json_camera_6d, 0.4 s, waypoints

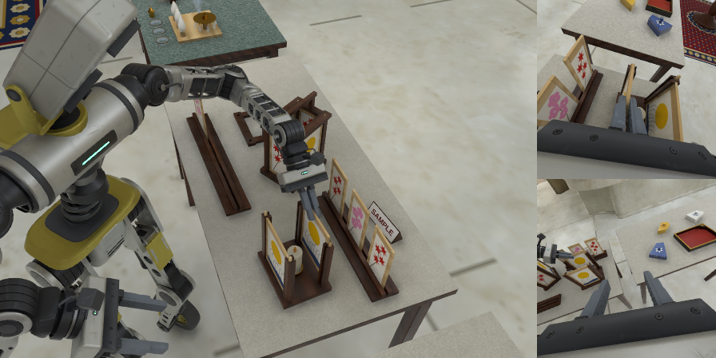R -171 229 725, 80 28 52, 17 73 -66, 59. L 111 88 1146, 29 96 5, -92 29 -27, 5. Base. Camera 1860, 0 -67 -74
{"right": {"position": [-0.171, 0.229, 0.725], "rotation": [0.568, -0.624, -0.537, 0.173, 0.728, -0.663], "gripper": 0.059}, "left": {"position": [0.111, 0.088, 1.146], "rotation": [0.271, -0.029, -0.962, -0.918, 0.292, -0.267], "gripper": 0.005}, "base": [0.000, 0.000, 0.000]}

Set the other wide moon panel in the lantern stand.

{"right": {"position": [-0.171, 0.229, 0.725], "rotation": [0.568, -0.624, -0.537, 0.173, 0.728, -0.663], "gripper": 0.059}, "left": {"position": [0.111, 0.104, 1.164], "rotation": [0.271, -0.028, -0.962, -0.918, 0.292, -0.267], "gripper": 0.000}, "base": [0.000, 0.000, 0.000]}
